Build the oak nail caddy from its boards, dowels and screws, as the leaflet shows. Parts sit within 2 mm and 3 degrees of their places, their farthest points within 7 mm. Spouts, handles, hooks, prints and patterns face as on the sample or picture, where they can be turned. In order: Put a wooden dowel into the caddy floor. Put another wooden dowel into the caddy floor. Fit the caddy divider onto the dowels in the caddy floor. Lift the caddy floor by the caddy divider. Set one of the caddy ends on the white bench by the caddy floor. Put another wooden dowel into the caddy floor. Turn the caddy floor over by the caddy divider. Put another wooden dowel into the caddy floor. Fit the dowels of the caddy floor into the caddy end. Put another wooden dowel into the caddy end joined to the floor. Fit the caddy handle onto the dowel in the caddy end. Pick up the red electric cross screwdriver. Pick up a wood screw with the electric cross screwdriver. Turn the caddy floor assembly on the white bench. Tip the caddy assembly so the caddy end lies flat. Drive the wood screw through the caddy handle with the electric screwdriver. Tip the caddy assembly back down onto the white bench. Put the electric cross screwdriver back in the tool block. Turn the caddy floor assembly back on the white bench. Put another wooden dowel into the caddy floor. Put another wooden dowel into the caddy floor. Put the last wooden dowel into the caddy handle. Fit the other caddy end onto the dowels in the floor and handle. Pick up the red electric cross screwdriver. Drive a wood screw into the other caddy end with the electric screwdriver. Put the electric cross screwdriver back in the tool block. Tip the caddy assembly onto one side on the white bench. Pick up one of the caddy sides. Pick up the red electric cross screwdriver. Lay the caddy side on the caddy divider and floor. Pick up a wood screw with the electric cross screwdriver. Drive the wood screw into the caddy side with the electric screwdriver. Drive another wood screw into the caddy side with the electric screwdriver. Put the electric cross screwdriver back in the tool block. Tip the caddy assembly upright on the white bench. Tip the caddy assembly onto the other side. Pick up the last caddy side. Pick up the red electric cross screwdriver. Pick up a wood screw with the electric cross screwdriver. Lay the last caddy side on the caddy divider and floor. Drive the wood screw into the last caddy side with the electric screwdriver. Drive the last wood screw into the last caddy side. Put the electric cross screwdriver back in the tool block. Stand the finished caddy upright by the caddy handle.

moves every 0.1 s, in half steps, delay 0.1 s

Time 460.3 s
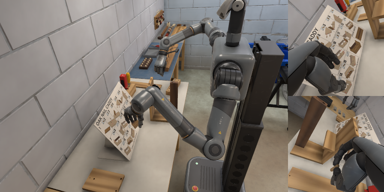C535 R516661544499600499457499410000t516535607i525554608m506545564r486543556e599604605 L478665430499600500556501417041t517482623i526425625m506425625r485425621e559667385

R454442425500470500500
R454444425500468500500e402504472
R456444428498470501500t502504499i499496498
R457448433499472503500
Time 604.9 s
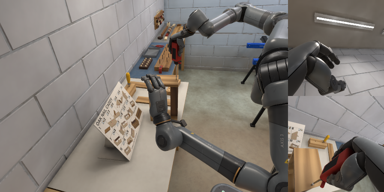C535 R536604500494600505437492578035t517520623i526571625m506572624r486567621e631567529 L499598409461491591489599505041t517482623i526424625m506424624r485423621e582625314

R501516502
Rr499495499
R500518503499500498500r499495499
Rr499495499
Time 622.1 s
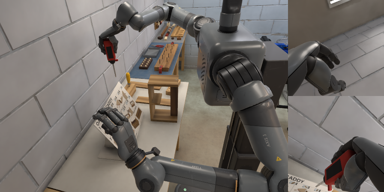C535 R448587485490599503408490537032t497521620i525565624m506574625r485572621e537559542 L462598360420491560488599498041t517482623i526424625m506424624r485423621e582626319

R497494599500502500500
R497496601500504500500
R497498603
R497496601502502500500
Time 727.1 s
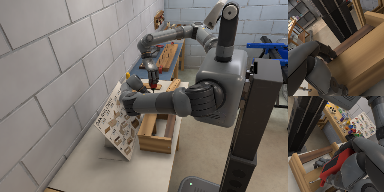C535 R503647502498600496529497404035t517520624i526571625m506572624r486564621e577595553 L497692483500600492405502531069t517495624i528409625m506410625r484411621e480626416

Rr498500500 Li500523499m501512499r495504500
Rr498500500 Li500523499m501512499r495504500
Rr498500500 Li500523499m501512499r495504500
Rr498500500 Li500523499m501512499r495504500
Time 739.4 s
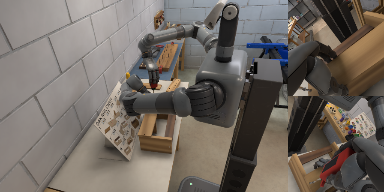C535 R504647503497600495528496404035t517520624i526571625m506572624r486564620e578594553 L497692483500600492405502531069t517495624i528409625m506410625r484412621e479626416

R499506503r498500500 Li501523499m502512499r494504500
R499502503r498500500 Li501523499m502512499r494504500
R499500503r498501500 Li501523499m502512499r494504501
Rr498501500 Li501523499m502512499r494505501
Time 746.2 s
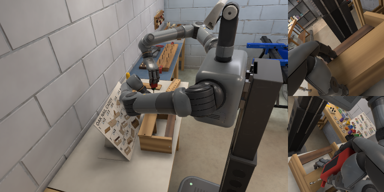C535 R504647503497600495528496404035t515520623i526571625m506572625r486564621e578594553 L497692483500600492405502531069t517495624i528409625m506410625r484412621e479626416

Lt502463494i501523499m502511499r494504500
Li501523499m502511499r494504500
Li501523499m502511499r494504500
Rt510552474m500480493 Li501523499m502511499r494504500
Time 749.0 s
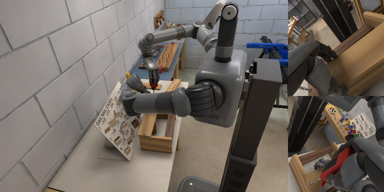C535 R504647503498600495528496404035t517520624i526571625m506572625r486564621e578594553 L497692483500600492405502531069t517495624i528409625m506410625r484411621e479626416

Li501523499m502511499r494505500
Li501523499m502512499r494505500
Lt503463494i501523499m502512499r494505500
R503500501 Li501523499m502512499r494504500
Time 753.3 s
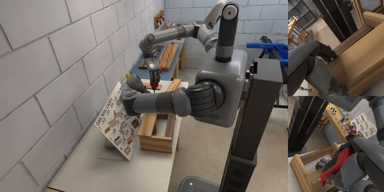C535 R505647504497600495529496404035t517520624i526571625m506572625r486564621e579593553 L497692483499600492405502531069t517495624i528409625m506410625r484411621e480626416

Li501523499m502511499r494504500
Li501523499m502512499r494504500
Li501523499m502512499r494504500
Li501523499m502511499r494504500
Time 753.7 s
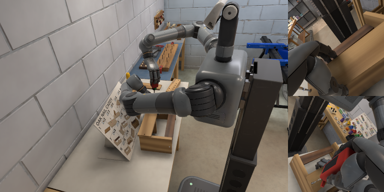C535 R505648504497600495529496404035t517520624i526571625m506572625r486564621e579593553 L497692483500600492405502531069t517495624i528409625m506410625r484412621e480626416

Li501523499m502511499r494504500
Li501523499m502511499r494504500
Li501523499m502511499r494504500
Lt503463494i501523499m502511499r494504500
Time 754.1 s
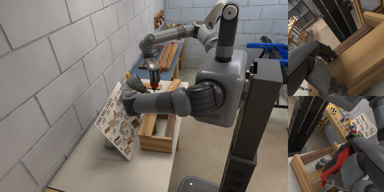C535 R505648504497600495529496404035t517520624i526571625m506572625r486564621e579593553 L497692483499600492405502531069t517495624i528409625m506410625r484412621e480626416

Li501523499m502511499r494504500
Li501523499m502512499r494504500
Li501523499m502512499r494504500
Li501523499m502511499r494504500
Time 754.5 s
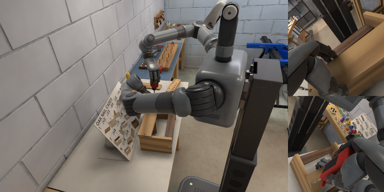C535 R505648504497600495529496404035t517520624i526571625m506572625r486564621e579593553 L497692483499600492405502531069t517495624i528409625m506410625r484412621e480626416

Li501523499m502511499r494504500
Li501523499m502511499r494504500
Li501523499m502512499r494504500
Li501523499m502512499r494504500
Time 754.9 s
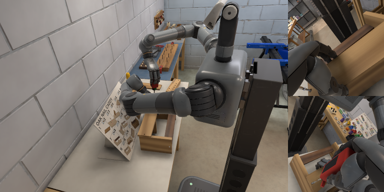C535 R505648504497600495529496404035t517520624i526571625m506572625r486564621e579594553 L497692483500600492405502531069t517495624i528409625m506410625r484412621e479626416

Li501523499m502511499r494504500
Li501523499m502511499r494504500
Li501523499m502511499r494504500
Li501523499m502512499r494504500
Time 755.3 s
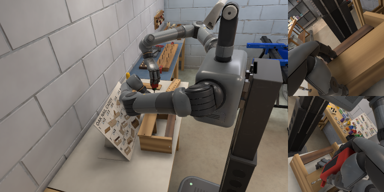C535 R505648504497600495529496404035t517520624i526571625m506572625r486564621e579594553 L497692483500600492405502531069t517495624i528409625m506410625r484412621e479626416

Li501523499m502512499r494504500
Li501523499m502511499r494504500
Li501523499m502511499r494504500
Li501523499m502511499r494504500
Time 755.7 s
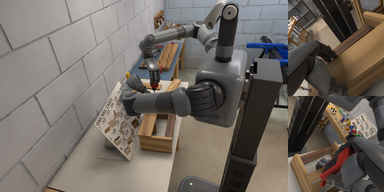C535 R505648504497600495529496404035t517520624i526571625m506572625r486564621e579594553 L497692483500600492405502531069t517495624i528409625m506410625r484412621e479626416

Li501523499m502512499r494504500
Li502523499m502512499r494504500
Li502523499m502511499r494504500
Li502523499m502511499r494504500
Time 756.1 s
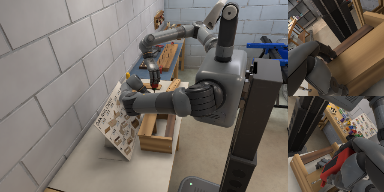C535 R505648504497600495529496404035t517520624i526571625m506572625r486564621e579594553 L497692483500600492405502531069t517495624i528409625m506410625r484412621e479626416

Li502523499m502511499r494504500
Li502523499m502512499r494504500
Li502523499m502512499r494504500
Li502523499m502511499r494504500
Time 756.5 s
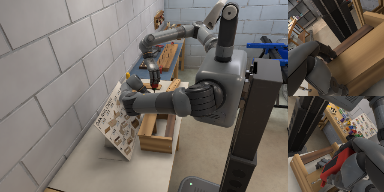C535 R505648504497600495529496404035t517520624i526571625m506572625r486564621e579594553 L497692483500600492405502531069t517495624i528409625m506410625r484412621e479626416

Li502523499m502511499r494504500
Li502523499m502511499r494504500
Li502523499m502512499r494504500
Li502523499m502512499r494504500
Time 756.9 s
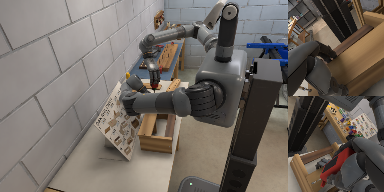C535 R505648504497600495529496404035t516520624i526571625m506572625r486564621e579594553 L497692483500600492405502531069t517495624i528409625m506410625r484411621e479626416

Li502523499m502511499r494504500
Li502523499m502511499r494504500
Li502523499m502511499r494504500
Li502523499m502512499r494504500
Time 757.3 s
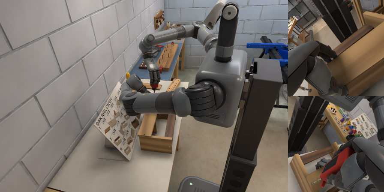C535 R505648504497600495529496404035t516520624i526571625m506572625r486564621e579594553 L497692483500600492405502531069t517495624i528409625m506410625r484411621e479626416

Li502523499m502512499r494504500
Li502523499m502511499r494504500
Li502523499m502511499r494504500
Li502523499m502511499r494504500
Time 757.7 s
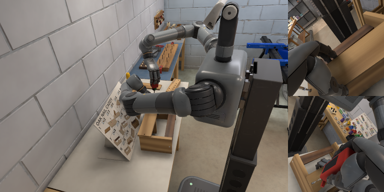C535 R505648504497600495529496404035t516520624i526571625m506572625r486564621e579594553 L497692483500600492405502531069t517495624i528409625m506410625r484411621e479626416

Li502523499m502512499r494504500
Li502523499m502512499r494504500
Li502523499m502511499r494504500
Li502523499m502511499r494504501
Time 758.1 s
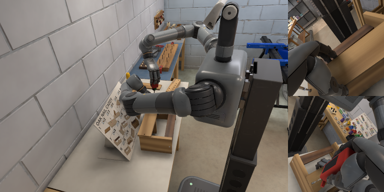C535 R505648504497600495529496404035t516520624i526571625m506572625r486564621e579594553 L497692483500600492405502531069t517495624i528409625m506410625r484412621e479626416

Li502523499m502511499r494504501
Li502523499m502512499r494504500
Li502523499m502512499r494504500
Li502523499m502511499r494504500
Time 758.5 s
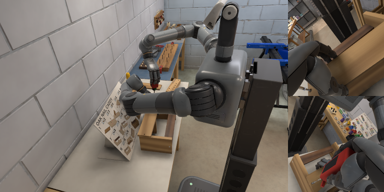C535 R505648504497600495529496404035t516520624i526571625m506572625r486564621e579594553 L497692483500600492405502531069t517495624i528409625m506410625r484411621e479626416

Li502523499m502511499r494504500
Li502523499m502511499r494504500
Li502523499m502512499r494504500
Li502523499m502512499r494504500
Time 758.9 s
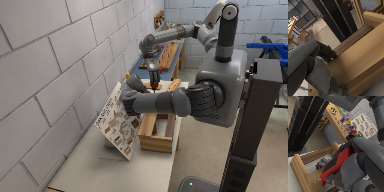C535 R505648504497600495529496404035t516520624i526571625m506572625r486564621e579594553 L497692483500600492405502531069t517495624i528409625m506410625r484411621e479626416

Li502523499m502511499r494504500
Li502523499m502511499r494504500
Li502523499m502511499r494504500
Li502523499m502512499r494504500
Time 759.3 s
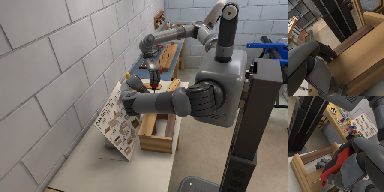C535 R505648504497600495529496404035t516520624i526571625m506572625r486564621e579594553 L497692483500600492405502531069t517495624i528409625m506410625r484411621e479626416

Li502523499m502512499r494504500
Li502523499m502511499r494504500
Li502523499m502511499r494504500
Li502523499m502511499r494504500
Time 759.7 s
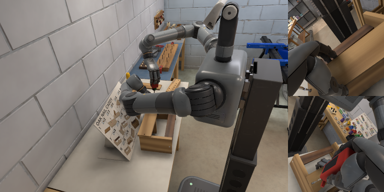C535 R505648504497600495529496404035t516520624i526571625m506572625r486564621e579594553 L497692483500600492405502531069t517495624i528409625m506410625r484411621e479626416

Li502523499m502512499r494504500
Li502523499m502512499r494504500
Li502523499m502511499r494504500
Li502523499m502511499r494504500
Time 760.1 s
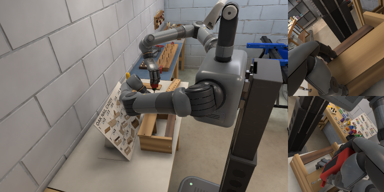C535 R505648504497600495529496404035t516520624i526571625m506572625r486564621e579594553 L497692483500600492405502531069t517495624i528409625m506410625r484412621e479626416

Li502523499m502511499r494504500
Li502523499m502511499r494504500
Lt502463494i502523499m502511499r494504500
Li502523499m502511499r494504500
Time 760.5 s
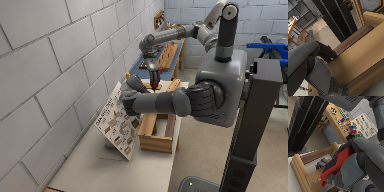C535 R505648504497600495529496404035t516520624i526571625m506572625r486564621e579594553 L497692483500600492405502531069t517495624i528409625m506410625r484411621e479626416

Li502523499m502511499r494504500
Li502523499m502512499r494504500
Lt503463494i502523499m502512499r494504500
Li502523499m502512499r494504500
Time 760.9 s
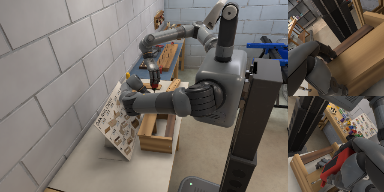C535 R505648504497600495529496404035t516520624i526571625m506572625r486564621e579594553 L497692483500600492405502531069t516495624i528409625m506410625r484411621e479626416

Li502523499m502511499r494504500
Li502523499m502511499r494504500
Li502523499m502512499r494504500
Li502523499m502512499r494504500
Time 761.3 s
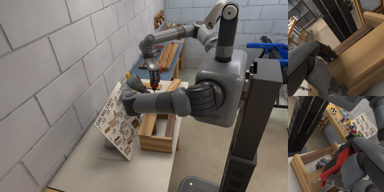C535 R505648504497600495529496404035t516520624i526571625m506572625r486564621e579594553 L497692483500600492405502531069t517495624i528409625m506410625r484411621e479626416

Li502523499m502512499r494504500
Li502523499m502511499r494504500
Li502523499m502511499r494504500
Li502523499m502512499r494504500
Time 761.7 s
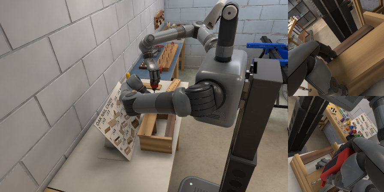C535 R505648504497600495529496404035t516520624i526571625m506572625r486564621e579594553 L497692483500600492405502531069t517495624i528409625m506410625r484411621e479626416

Li502523499m502512499r494504500
Li502523499m502512499r494504500
Li502523499m502511499r494504500
Rt511552474m500480492 Li502523499m502511499r494504500
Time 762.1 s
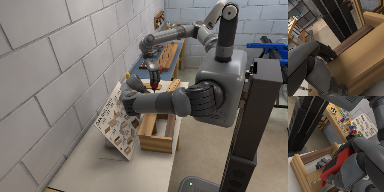C535 R505648504497600495529496404035t516520624i526571625m506572625r486564621e579594553 L497692483500600492405502531069t517495624i528409625m506410625r484411621e479626416

Li502523499m502512499r494504500
Li502523499m502512499r494504500
Li502523499m502512499r494504500
Li502523499m502511499r494504500
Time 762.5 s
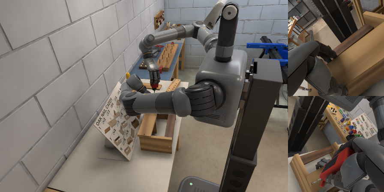C535 R505648504497600495529496404035t518520624i526571625m506571624r486563621e579594553 L497692483500600492405502531069t517495624i528409625m506410625r484411621e479626416

L498502501t502477498i501514500m501507499r498502500
R498506501501502497500 Lt500496500i500502500m500501500r499500500
R497506499503502496500 Lt500501500i500499500m500499500r500499500
R494508496505502496500 Lt500501500i500498500m500499500r500498500
R493510495505502496500t508552474m500481493 Lt500501500i500498500m500498500r500498500
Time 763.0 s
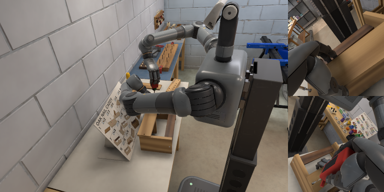C535 R505648503499600497529497404035t519520624i526571625m506571624r486563621e578594553 L497692483500600492405502531073t516498623i528407625m506409625r484410621e480626416

R492510497504502494500 Lt500501500i500498500m500497500r500497500
R495512498504502494500 Lt500507500i501495500m500494500r500495500
R496514500 Lt500505500m500496500
Lt500502500i500498500m500499500
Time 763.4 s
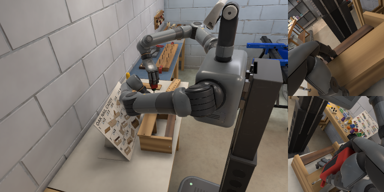C535 R504648502502600499528498404035t518520624i526571625m506572624r486563621e575594553 L497692483500600492405502531084t516503623i528402625m506404625r483405621e480626416

R499514503 Li500502500
R499516503 Li500503500
hold
R499516503 Li500501500
